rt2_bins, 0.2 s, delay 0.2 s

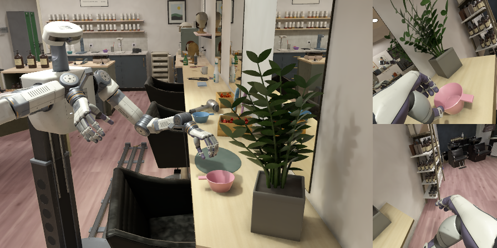R 499 -265 354, 67 30 -68, 37 -93 -4, 96, tips 15 -12 123, 21 106 124, 4 106 125, -13 107 122, -28 104 102. L 717 132 125, 41 -28 -87, -84 26 -48, 32, tips 15 -24 124, 21 -70 126, 4 -70 125, -12 -71 122, -27 -73 109. Base. Camera 1182 -1070 710, -40 86 -32, 91 42 -1

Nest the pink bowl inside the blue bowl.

0 128 128 128 128 128 128 0 128 128 128 128 128 128 128 128 128 128 128 128 128 128 128 131 120 118 128 128 128 193 128 122 128 128 132 127 128 130 129 128 130 128 128 129 128 128 128 128
